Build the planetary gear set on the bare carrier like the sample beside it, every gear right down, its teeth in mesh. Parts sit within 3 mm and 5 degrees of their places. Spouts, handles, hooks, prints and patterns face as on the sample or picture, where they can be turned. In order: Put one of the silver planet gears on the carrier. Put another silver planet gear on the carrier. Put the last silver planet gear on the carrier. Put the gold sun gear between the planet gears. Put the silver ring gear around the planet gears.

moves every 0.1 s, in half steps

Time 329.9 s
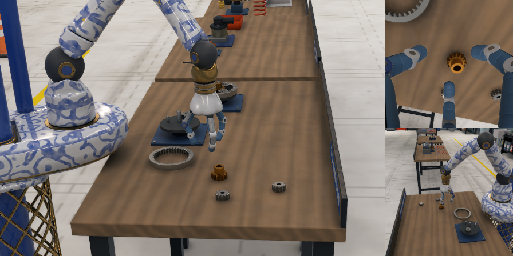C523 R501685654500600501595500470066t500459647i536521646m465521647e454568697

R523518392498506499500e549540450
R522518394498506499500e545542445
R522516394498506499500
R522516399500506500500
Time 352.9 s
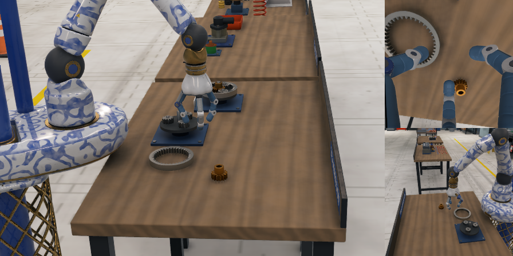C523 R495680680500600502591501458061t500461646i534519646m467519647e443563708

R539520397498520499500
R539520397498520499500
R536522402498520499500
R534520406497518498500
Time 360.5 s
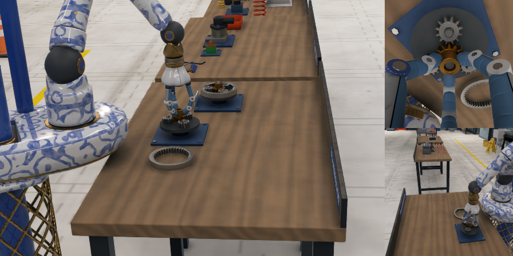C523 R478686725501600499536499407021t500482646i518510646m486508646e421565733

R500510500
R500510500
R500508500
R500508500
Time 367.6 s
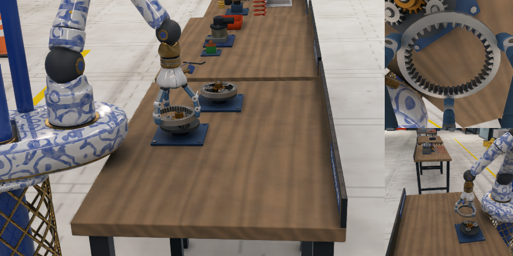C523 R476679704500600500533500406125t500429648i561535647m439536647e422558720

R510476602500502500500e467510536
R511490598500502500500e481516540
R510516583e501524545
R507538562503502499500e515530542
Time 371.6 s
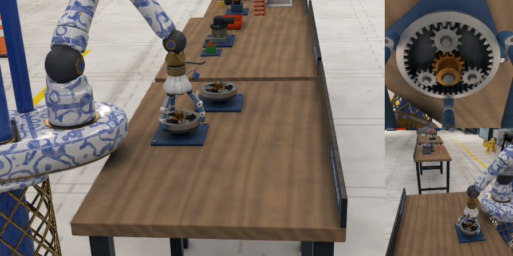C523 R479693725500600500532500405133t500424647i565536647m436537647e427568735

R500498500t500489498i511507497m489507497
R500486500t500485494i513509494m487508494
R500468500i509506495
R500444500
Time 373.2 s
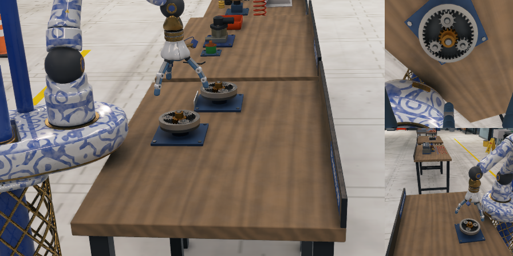C523 R479666725500600499532499405142t500409641i579545642m421545641e411557723

hold
hold
hold
hold
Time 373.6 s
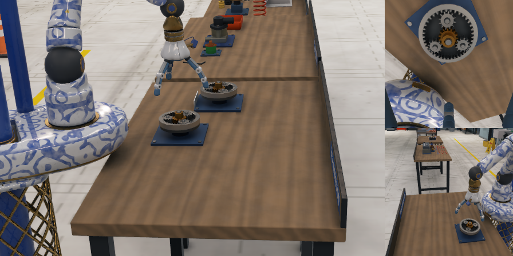C523 R479666725500600499532499405142t500409641i579545642m421545641e412557723

done
